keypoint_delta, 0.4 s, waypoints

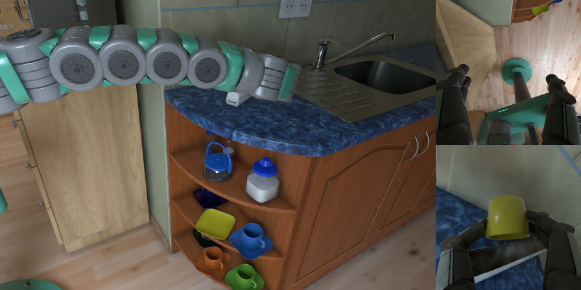R 78 335 979, -40 19 90, 67 -60 43, 59, tips 0 -40 145, 12 35 146, -12 38 146. L -365 209 913, 0 100 0, 44 0 -90, 126, tips 0 75 145, 12 -74 147, -12 -74 147. Camera 928, 3 55 84, 100 -5 0

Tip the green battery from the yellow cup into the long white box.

R511520494497447510487474491t500535490i500474494m500471493 L500500500
